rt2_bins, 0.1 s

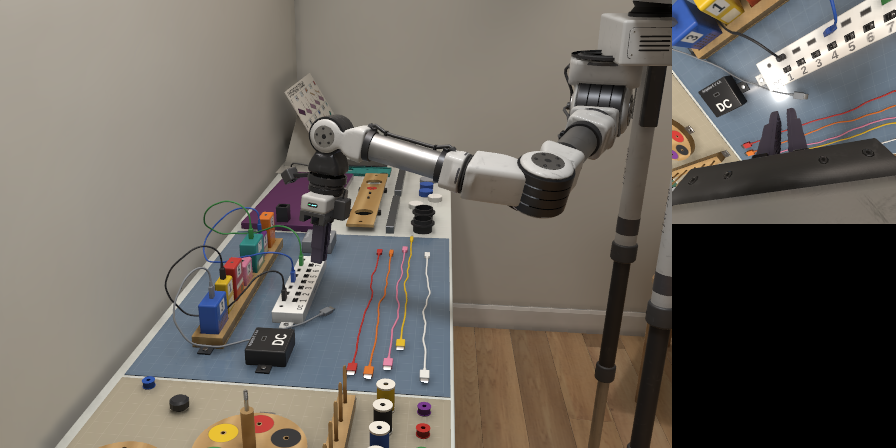R 765 281 890, 11 9 -99, -22 -97 -11, 10. Base. Camera 551 1435 1381, 15 -93 -34, -99 -15 -2

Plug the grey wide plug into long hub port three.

0 127 128 125 122 136 144 220 128 128 128
